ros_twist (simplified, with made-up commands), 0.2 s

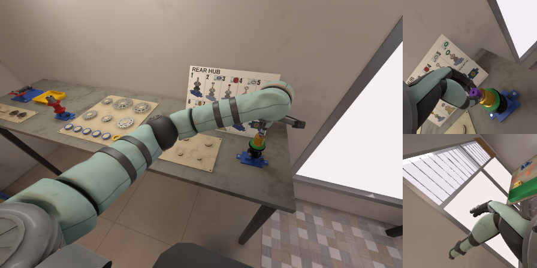R 346 -276 588, 96 27 9, 28 -96 -4, 81, tips 13 -10 103, 18 89 104, 3 90 105. L 543 -51 175, -1 0 -100, -100 3 1, 14, tips 12 -25 104, 20 -52 105, 5 -50 106. Base. Head 18 41. Camera 110 25 548, 67 24 -70, 31 -95 -2

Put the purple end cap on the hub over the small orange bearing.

right_twist: {linear: {x: 0.000, y: 0.000, z: 0.000}, angular: {x: 0.00, y: 0.00, z: 0.00}}
right_gripper: {position: 0.081}
right_thumb: {thumb_x: 0.000, thumb_y: 0.000, thumb_z: 0.000}
right_index: {index_x: 0.000, index_y: 0.000, index_z: 0.000}
right_middle: {middle_x: 0.000, middle_y: 0.000, middle_z: 0.000}
left_twist: {linear: {x: 0.002, y: 0.000, z: -0.004}, angular: {x: 0.00, y: 0.00, z: 0.00}}
left_gripper: {position: 0.000}
left_thumb: {thumb_x: 0.000, thumb_y: 0.000, thumb_z: 0.000}
left_index: {index_x: 0.000, index_y: 0.000, index_z: 0.000}
left_middle: {middle_x: 0.000, middle_y: 0.000, middle_z: 0.000}
cmd_vel: {linear: {x: 0.000, y: 0.000}, angular: {z: 0.00}}
head: {pan: 0.00, tilt: 0.00}
